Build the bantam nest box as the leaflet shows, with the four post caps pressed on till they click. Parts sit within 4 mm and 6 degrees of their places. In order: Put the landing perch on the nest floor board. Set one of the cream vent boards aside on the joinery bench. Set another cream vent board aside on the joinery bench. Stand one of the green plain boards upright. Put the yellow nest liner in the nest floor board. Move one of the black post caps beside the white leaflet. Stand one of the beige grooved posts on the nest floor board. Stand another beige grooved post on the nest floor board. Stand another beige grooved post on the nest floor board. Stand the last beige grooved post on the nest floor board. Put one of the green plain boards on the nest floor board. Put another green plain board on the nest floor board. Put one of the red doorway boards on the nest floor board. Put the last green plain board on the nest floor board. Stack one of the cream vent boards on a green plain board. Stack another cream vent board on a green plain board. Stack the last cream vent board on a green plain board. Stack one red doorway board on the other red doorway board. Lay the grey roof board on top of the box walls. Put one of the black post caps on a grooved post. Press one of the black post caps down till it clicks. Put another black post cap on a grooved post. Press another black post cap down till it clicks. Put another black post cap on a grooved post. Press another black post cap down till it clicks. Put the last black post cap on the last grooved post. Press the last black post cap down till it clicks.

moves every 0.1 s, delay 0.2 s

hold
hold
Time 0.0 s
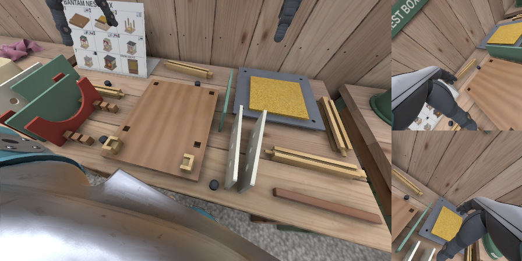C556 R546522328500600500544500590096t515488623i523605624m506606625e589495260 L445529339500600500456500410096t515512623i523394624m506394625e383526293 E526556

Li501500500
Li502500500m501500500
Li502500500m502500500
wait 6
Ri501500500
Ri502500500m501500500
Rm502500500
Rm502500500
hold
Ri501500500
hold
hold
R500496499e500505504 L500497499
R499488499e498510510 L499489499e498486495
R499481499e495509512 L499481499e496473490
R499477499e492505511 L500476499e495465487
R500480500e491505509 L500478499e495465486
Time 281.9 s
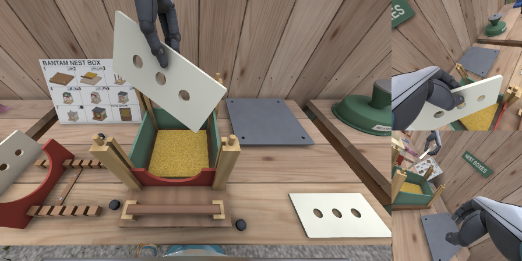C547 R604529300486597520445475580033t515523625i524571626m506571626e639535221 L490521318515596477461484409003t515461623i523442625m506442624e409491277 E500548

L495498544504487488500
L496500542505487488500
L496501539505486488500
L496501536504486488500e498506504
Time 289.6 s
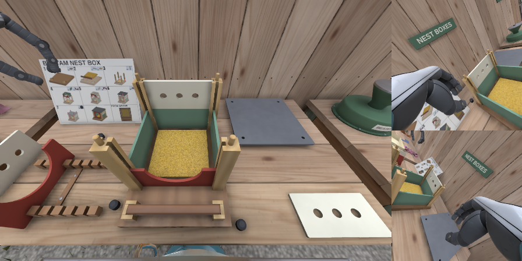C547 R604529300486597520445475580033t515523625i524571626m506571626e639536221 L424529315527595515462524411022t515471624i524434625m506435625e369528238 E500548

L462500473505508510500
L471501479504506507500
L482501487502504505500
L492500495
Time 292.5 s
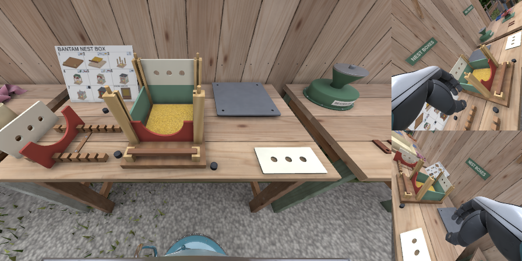C547 R604529300486597520445475580033t515523625i524571626m506571626e639535221 L404529300514597521445525420022t515471624i524434625m506435625e368540226 E500548

R497541516496509499500
R496547518496510499500
R496549519496511498500
R497549519496511498500
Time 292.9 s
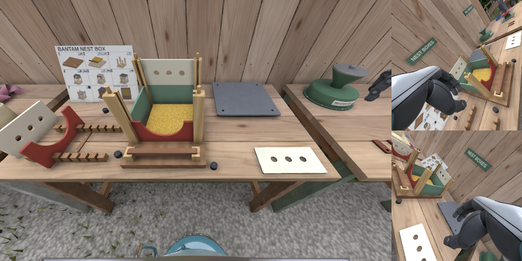C547 R603542305489598517453480586053t515513625i524581626m506581626e639536218 L404529300514597521445525420022t515471624i524434625m506435625e368540226 E500548

R496549519496511498500
R496549519496511499500
R496548519496511499500
R496548519496511498500
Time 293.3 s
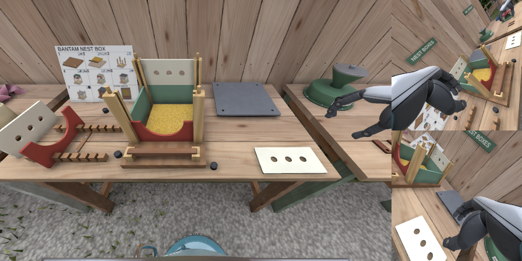C547 R602563313494599512467486593057t515511625i524583626m506583626e639535220 L404529300514597521445525420022t515471624i524434625m506435625e368540226 E500548

R496549519496511498500
R497549519496511498500
R497548518496511498500
R497545516496510498500
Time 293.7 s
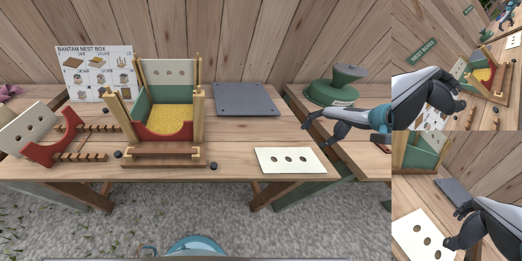C547 R600583321497600506482493598057t515511625i524583626m506583626e640536229 L404529300514597521445525420022t515471624i524434625m506435625e368540226 E500548

R497542514497508499500
R499534510498505499500
R500525505499503499500
R500513501
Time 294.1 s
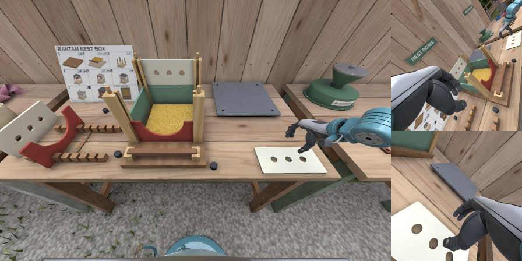C547 R599602327499600501496499600057t515511625i524583626m506583626e639540242 L404529300514597521445525420022t515471624i524434625m506435625e368540226 E500548

hold
hold
R500500500
hold
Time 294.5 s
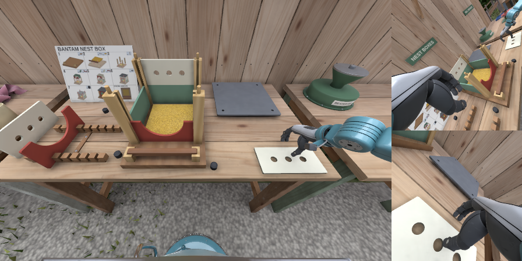C547 R599609328500600500499500600057t515511625i524583626m506583626e638542245 L404529300514597521445525420022t515471624i524434625m506435625e368540226 E500548

R500505500
R500512501e500499503
R500518501501500501500
R501519501
R501518499
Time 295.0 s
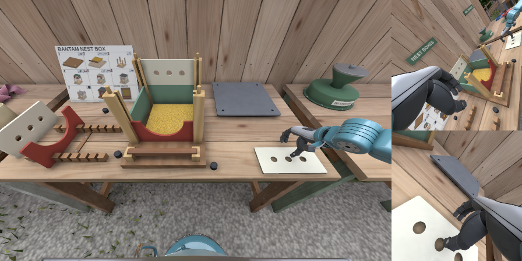C547 R599612328500600500499500600057t515511625i524583626m506583626e638543245 L404529300514597521445525420022t515471624i524434625m506435625e368540226 E500548

R500513500
R499508500
Rm500501500
Rt501507500i500495500m500494500
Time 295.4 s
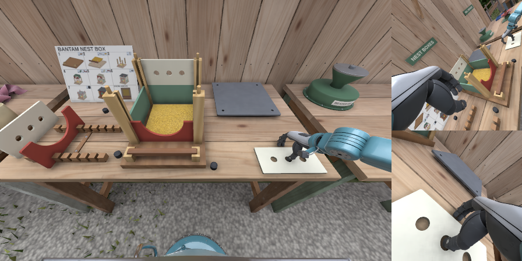C547 R599618329499600501499499600057t515511625i524583626m506582625e637544247 L404529300514597521445525420022t515471624i524434625m506435625e368540226 E500548

Rt501513500i500490500m500488500
Rt501512500i500489500m500488500
Rt501512500i500487500m500488500
Rt501504500i499486500m500502500
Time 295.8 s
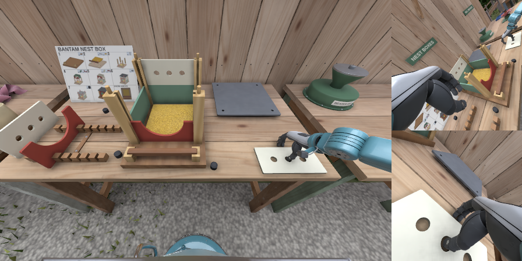C547 R599618329499600501499499600052t514512625i524579626m506577625e637544247 L404529300514597521445525420022t515471624i524434625m506435625e368540226 E500548

Rt501504499i499497499m500498499
Rt502513498i499495498m500495498
Rt502522496i499492497m500490497
Rt503524495i499490497m500490497
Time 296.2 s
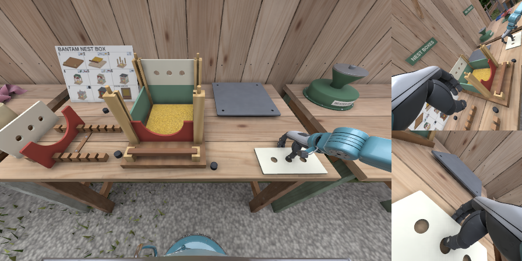C547 R599618329499600501499499600043t514514625i524571627m506573626e637544247 L404529300514597521445525420022t515471624i524434625m506435625e368540226 E500548

Ri498488497m499489497
R501502500
R501498500
R501493500
R500487500
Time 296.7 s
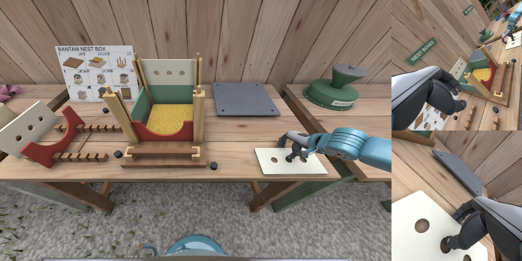C547 R599618329499600501498499600040t514516624i524571625m506571625e637544247 L404529300514597521445525420022t515471624i524434625m506435625e368540226 E500548

R500483500
R500482500
R500486500
Rt501523496
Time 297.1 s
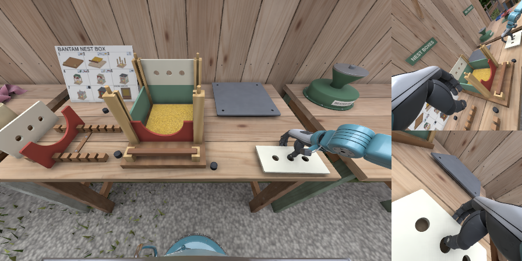C547 R599614329499600501499499600040t515516624i523571625m506571625e638543246 L404529300514597521445525420022t515471624i524434625m506435625e368540226 E500548

hold
hold
R497499502498504501500 L500489500501500500500t500506500i500495500m501494500
R493498504496508502500 L502476500502501499500
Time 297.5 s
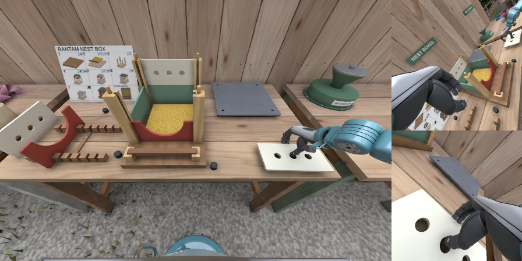C547 R599611329499600501499499600040t515516624i523571625m506571625e638542245 L404529300514597521445525420022t515471624i524434625m506435625e368540226 E500548

R488496506495512503500 L512465502504502498500
R486495507494515504500 L523461503507502497500
R484495508493517505500 L536466505509503497500
R484495508493517505500 L545476506510503497500
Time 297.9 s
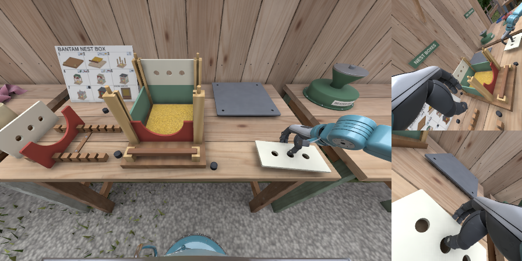C547 R596610330497600497509504600040t514516624i523571625m506571625e637543249 L406520300515596523444528422032t515477624i524429625m507429625e368536229 E500548

R483495508493517505500e490501525 L551486507510503496500
R484495508493517504500t500523496i499489498e490499524 L553491508510503496500
R484495508493517504500e488500525 L554496508509504496500
R484496508493517505500e487501524 L554498508509504496500
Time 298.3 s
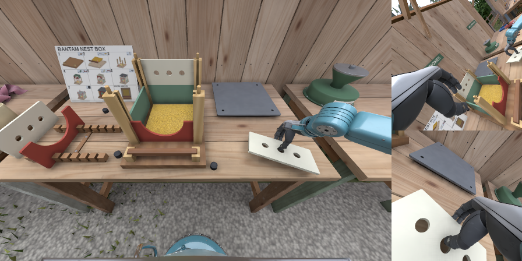C547 R589608333487599489532515593040t514516624i523571625m506571625e633544259 L423509303520591535443540428033t515477624i524429625m507429625e369529234 E500548

R484495508493518505500 L554499508510503496500
R484495507493518505500 L554500508510503496500
R484495507493517505500 L554500508509503496500e509478520
R484495507493517505500 L554500509509503496500e512474522
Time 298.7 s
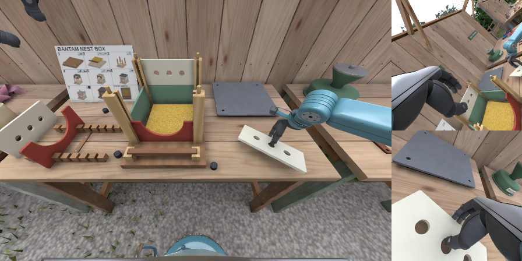C547 R582606336477596483553527580040t512516624i524571626m506571625e628544269 L446507307526585546442552437033t515477624i524429625m507429625e370523240 E500548

R484495508493517505500 L555500509509503496500e516472526
R484496507493517505500 L555501508508503496500e521472531
R484496507493517505500t503523495m500489496 L554502508508503497500e526473535
R484495507493517505500 L554502509508503497500e530476538
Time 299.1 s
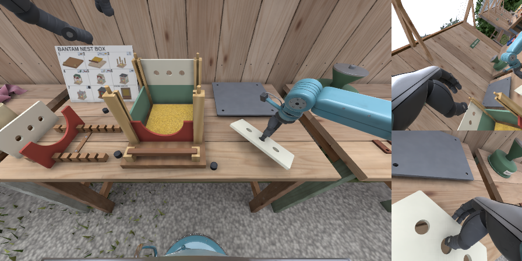C547 R575604339466592481569538561040t512516624i524571626m506571625e622545277 L469507311532577555443562447033t515477624i524429625m507429625e375512250 E500548

R484495507493517505500 L554502508508503496500e535479540
R485497506493516505500 L554502508507503496500e540483541
R488497505495513504500 L554502509507502497500e544488542
R492498503496509503500 L554504509507502497500e548494541
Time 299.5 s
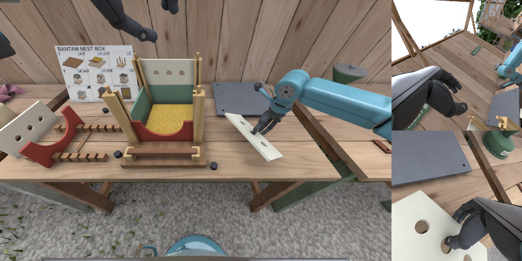C547 R567602342455587482578549538040t513516624i524571626m506571625e616545284 L492508315538569562443570457033t515477624i524429625m507429625e388501266 E500548

R496498502 L553510508508503497500e549501539
L551516508508503497500e548508537
R500500500500500500500 L546526508508502497500e546517535
L540536507507502496500e540528533
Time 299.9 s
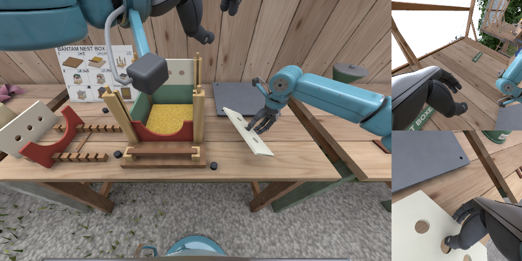C547 R563601343448584483580554524040t513516624i524571626m506571625e612545287 L515510319543561567444576466033t515477624i524429625m507429625e407498282 E500548

R500500500 L530545505507502497500e532537529
L520550503506502497500e525540523
L511553501505502498500
L505555500504502498500
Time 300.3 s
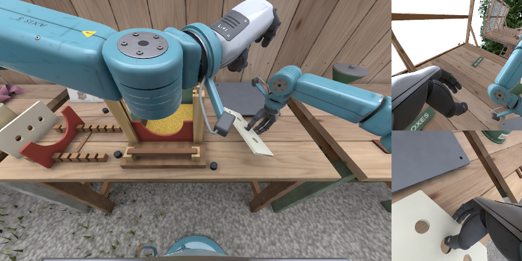C547 R563601343448584483580554524040t513516624i524571626m506571625e612545287 L532524322547553571447581475033t515477624i524429625m507429625e425508296 E500548

L501556500504501499500e505546510
L500556500504501499500e505543506
L500555499504501499500e504542503
L499556500503501499500e504545500
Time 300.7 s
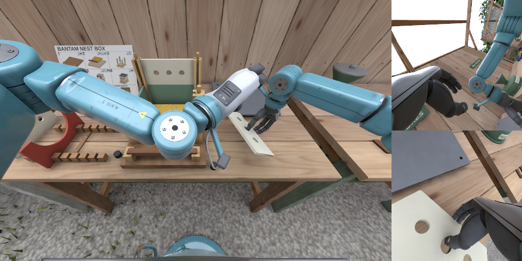C547 R563601343448584483580554524040t513516624i524571626m506571625e612545287 L536546322550547573449584481033t515477624i524429625m507429625e430527302 E500548

L501554502503501499500e505541498
L503552504503502499500e507537497
L506546508503501499500e507535495
L508540512502501499500e505537492
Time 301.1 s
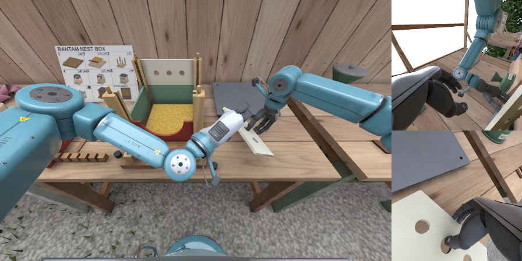C547 R563601343448584483580554524040t513516624i524571626m506571625e612545287 L536570323552542574450585486033t515477624i524429625m507429625e432546303 E500548

L511528515e505533491
L511518515e504525493
L507508511e503512496
hold
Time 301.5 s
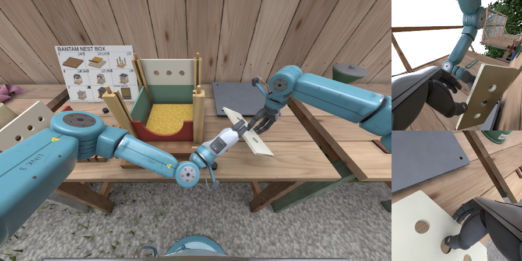C547 R563601343448584483580554524040t513516624i524571626m506571625e612545287 L539586327554539575451586490033t515477624i524429625m507429625e434561300 E500548

hold
hold
hold
hold
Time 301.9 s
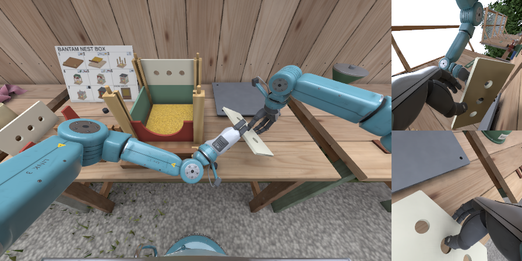C547 R563601343448584483580554524040t513516624i524571626m506571625e612545287 L541588330554539575451586490033t515477624i524429625m507429625e435564299 E500548

hold
hold
Rt503523495i499489497
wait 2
L504503504501498500500
L509506508501497500500
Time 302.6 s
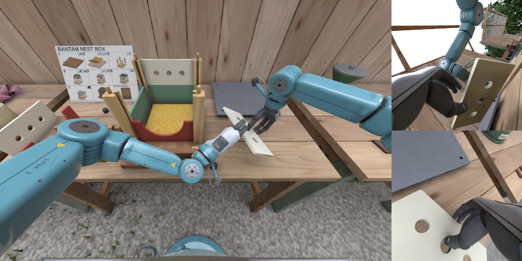C547 R563601343448584483580554524040t514516624i524571626m506571625e612545287 L541588330554539575451586490033t515477624i524429625m507429625e435564299 E500548

L511508511500497500500
L510508512500498500500
L509507511
L507505510500499501500
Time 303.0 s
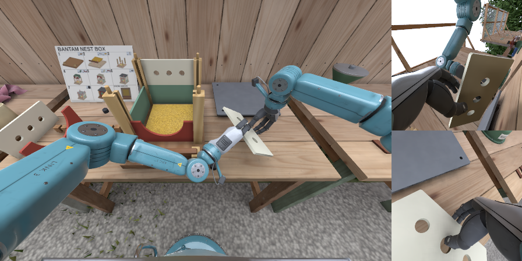C547 R563601343448584483580554524040t514516624i524571626m506571625e612545287 L544591333551539577451586489033t515477624i524429625m507429625e439566298 E500548

L504502506
L501501502
hold
Lt501499500i500502500m500502500
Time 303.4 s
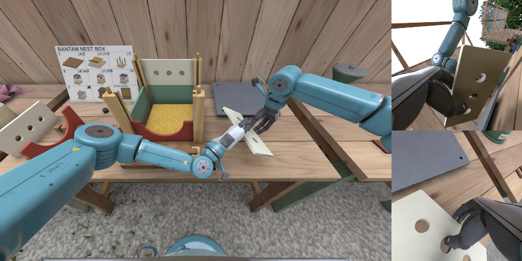C547 R563601343448584483580554524040t514516624i524571626m506571625e612545287 L547593337550539577450586488033t515477624i524429625m507429625e443567298 E500548

Lt501493500i500508500m500508500
Lt500490500i500511500m500511500
Lt500490500i500512500m500511500
Lt500491500i500505500m500505500
Lt500499501i500504500m500505500
Lt500498500
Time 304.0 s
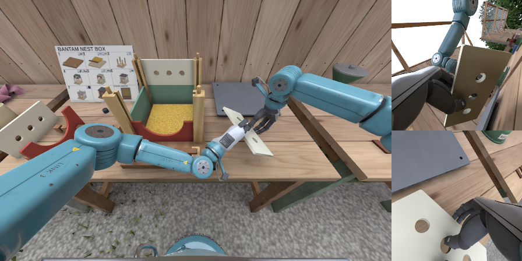C547 R563601343448584483580554524040t514516624i524571626m506571625e612545287 L547593337550539577450586488014t515468624i524439625m507439625e443567298 E500548

Lt500501500i500501500m499500500
Lt501491497i499505498m499504498
Lt502482494i498509497m499508496
Lt502477491i498511496m499510495
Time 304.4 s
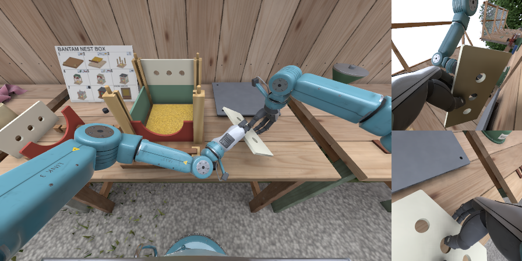C547 R563601343448584483580554524040t514516624i524571626m506571625e612545287 L547593337550539577450586488008t515466624i524443626m507443625e443567298 E500548

hold
Li497512495m500510495
hold
hold
R500500500t501512498i500494499m500494498
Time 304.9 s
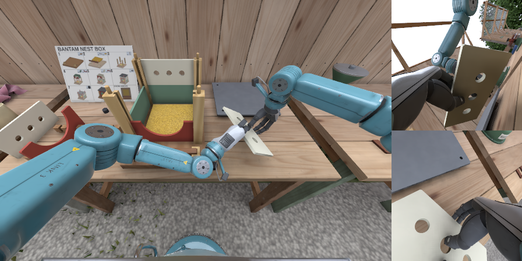C547 R563601343448584483580554524040t514516624i524571625m506571625e612545287 L547593337550539577450586488003t515463623i524444625m506444624e443567298 E500548

Rt500501500i500499500m500499500
Rt500499500i500501500m500501500
Rt500499500i500502500m500502500
Rt500499500i500502500m500502500
Rt500498500i500503500m500503500
Rt501493500i499510500m500510500
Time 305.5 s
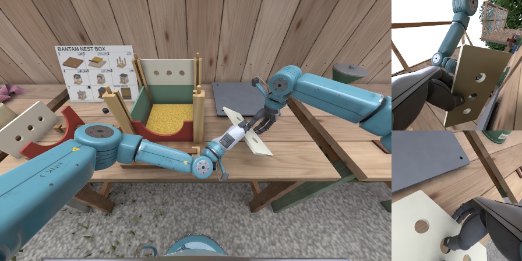C547 R563601343448584483580554524045t514513624i524573626m506573625e612545287 L547593337550539577450586488003t515463623i523444625m507444624e443567298 E500548

Rt501496500
Rt501499500
hold
hold
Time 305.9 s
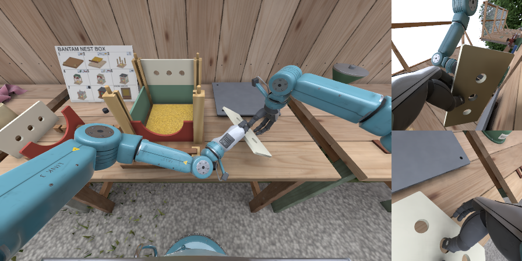C547 R563601343448584483580554524058t515509624i524582626m506582625e612545287 L546593337550539577450586488003t515463623i523445625m507444624e443567298 E500548

Rt500501500
R502497501
R504493501
R505492501
R503495501
